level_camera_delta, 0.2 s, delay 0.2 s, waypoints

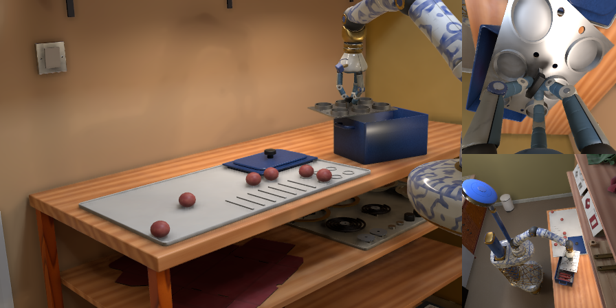R 370 318 1913, -2 100 9, -40 -9 91, 5, tips 0 -19 146, 5 3 146, -6 3 146. Base. Camera 505, -1 25 97, 100 4 0

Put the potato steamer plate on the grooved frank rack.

R580510510500499500511t500521489i475485479m524486480 B500500500
